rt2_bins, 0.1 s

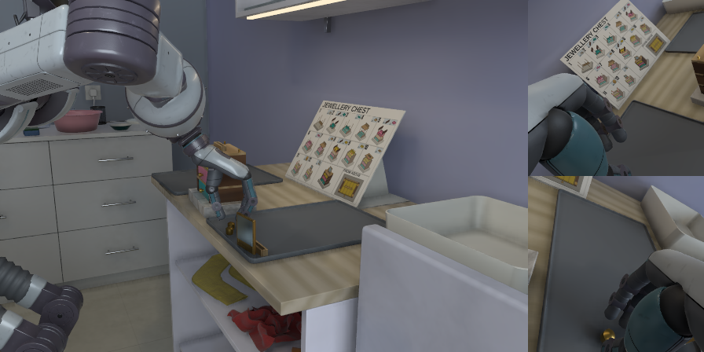R 612 -138 46, 0 0 -100, 98 -20 0, 24, tips 21 36 154, 34 80 155, 9 80 155. L 501 412 270, 5 -1 -100, -97 23 -5, 28, tips 22 -34 153, 34 -83 155, 9 -82 154. Base. Camera 529 -1208 388, 15 96 -23, 99 -15 0

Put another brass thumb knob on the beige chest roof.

0 127 128 126 128 128 128 204 128 128 128 128 128 128 128 128 128 128 128 128 128 128 128 194 128 128 128 128 128 128 128 128 128 128 128 128
